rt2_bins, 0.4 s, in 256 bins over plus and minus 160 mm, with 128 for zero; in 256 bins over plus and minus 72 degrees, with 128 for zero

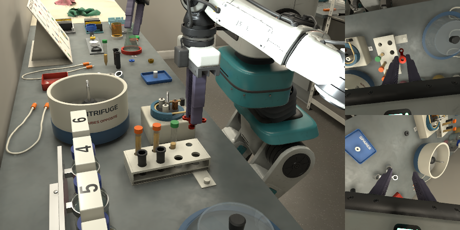R 404 -289 228, 24 51 -83, 48 68 56, 60. L 333 341 195, 0 0 -100, -9 100 0, 21. Base. Camera 523 985 563, -19 -86 -48, -98 20 2

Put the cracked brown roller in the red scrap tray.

0 137 152 142 164 137 112 136 128 128 128 128 128 128 235 128 128 128
